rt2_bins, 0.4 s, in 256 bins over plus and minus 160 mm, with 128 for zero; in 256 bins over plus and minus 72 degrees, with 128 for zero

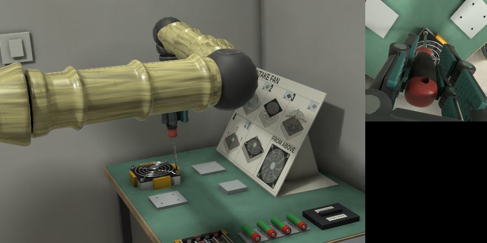R 769 120 202, 1 1 -100, -99 -13 -1, 31. Base. Camera -109 -1119 631, 57 78 -28, 80 -60 -6

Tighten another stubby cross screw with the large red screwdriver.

0 126 128 128 128 128 67 255 128 128 128
